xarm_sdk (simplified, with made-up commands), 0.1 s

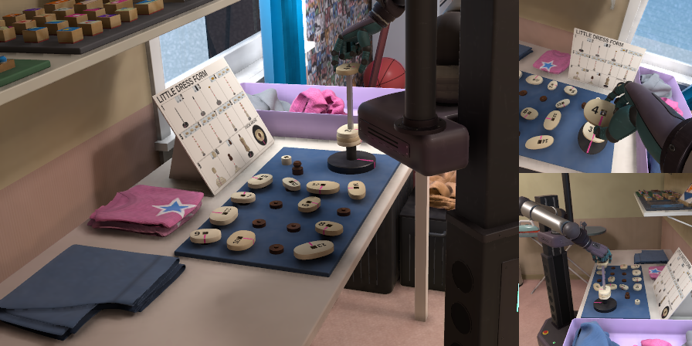R 580 -52 286, -26 32 -91, 77 63 0, 35, tips 15 13 124, 15 82 125, 6 44 65, -10 41 59, -22 40 53. Base. Camera -1131 863 783, 87 -33 -37, -38 -92 -7
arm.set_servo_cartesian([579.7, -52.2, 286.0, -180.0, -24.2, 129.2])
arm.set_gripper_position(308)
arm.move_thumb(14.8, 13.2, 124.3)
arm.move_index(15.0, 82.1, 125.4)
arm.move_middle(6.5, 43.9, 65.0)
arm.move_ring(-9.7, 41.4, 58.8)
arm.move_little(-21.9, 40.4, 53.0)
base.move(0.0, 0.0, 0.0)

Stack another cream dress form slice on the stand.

arm.set_servo_cartesian([580.1, -52.0, 242.2, -179.9, -24.1, 129.2])
arm.set_gripper_position(177)
arm.move_thumb(15.0, 19.7, 123.7)
arm.move_index(15.0, 75.2, 124.8)
arm.move_middle(6.5, 43.9, 65.7)
arm.move_ring(-9.8, 41.5, 58.7)
arm.move_little(-21.7, 40.5, 52.9)
